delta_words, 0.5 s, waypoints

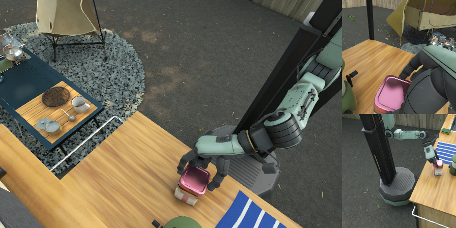R 121 590 198, -28 86 -42, -90 -8 43, 51, tips 20 9 149, 19 104 150, 8 54 76, -14 52 67. Camera 1523, 7 82 58, 100 -8 0

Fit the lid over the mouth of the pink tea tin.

R left 8 down 4 near 5 tipaway 1 tipright 3 close 15t501521499i501479499m500499501r500500500
